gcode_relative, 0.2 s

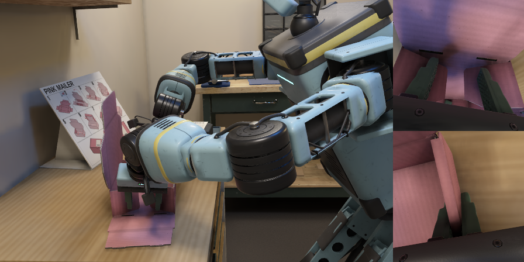R 547 -89 22, 35 0 -94, -1 -100 0, 9. L 539 132 30, 9 -51 -86, 99 -1 11, 56. Base. Camera 435 1101 457, -3 -97 -25, -100 4 -4

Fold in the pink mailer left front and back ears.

T1 G91 G1 X0.0 Y0.0 Z0.0 A0.0 B0.0 C0.0 S0.0
T2 G91 G1 X2.1 Y41.4 Z4.9 A-0.3 B-4.1 C-5.4 S47.7
